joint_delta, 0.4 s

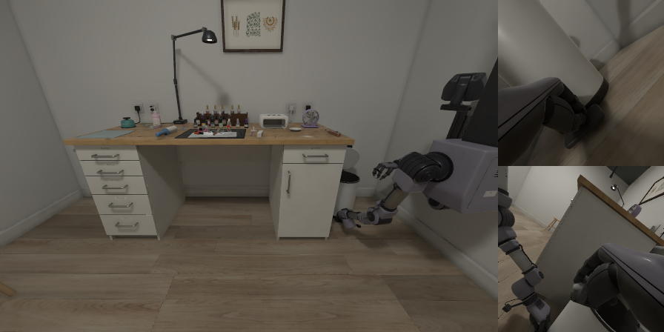R joints 24 1 110 70 -102 -43, 492 -58 431, 0 50 -87, 14 86 50, 23, tips 15 27 125, 21 54 125, 5 77 126, -11 55 121, -25 30 77. L joints 14 -3 47 102 -19 -117, 551 97 27, 49 -16 -86, -78 37 -51, 0, tips 14 -49 121, 21 -53 126, 5 -51 124, -11 -51 122, -29 -52 109. Torso joints 34. Base. Camera -572 991 982, 92 -10 -37, -11 -99 0

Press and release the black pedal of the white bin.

R583452360442514444497t500502500i500500501m500497499r500500500l500500500 L500500494499499500500t506474484i498523488m500510495r500500500 B500500500
